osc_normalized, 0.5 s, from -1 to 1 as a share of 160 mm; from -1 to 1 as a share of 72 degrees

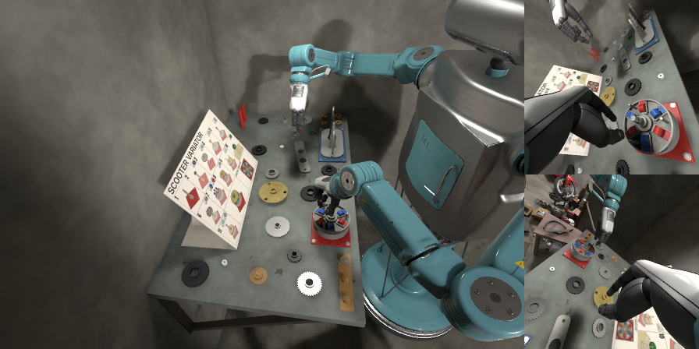R 459 -241 223, 0 0 -100, 42 91 0, 10, tips 15 29 125, 15 65 126, 6 43 74. L 450 51 135, 12 6 -99, -36 93 1, 9, tips 15 -30 125, 15 -65 126, 7 -43 70. Base. Camera 602 536 757, 1 -73 -69, -99 9 -12

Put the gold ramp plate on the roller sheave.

[0.000, 0.000, 0.000, 0.000, 0.000, 0.000, 0.79, 0.000, 0.000, 0.000, 0.000, 0.000, 0.000, 0.000, 0.000, 0.000, -0.001, -0.001, 0.050, 0.000, 0.000, 0.000, 0.80, 0.000, 0.000, 0.000, 0.000, 0.000, 0.000, 0.000, 0.000, 0.010, 0.006, 0.006, -0.004]
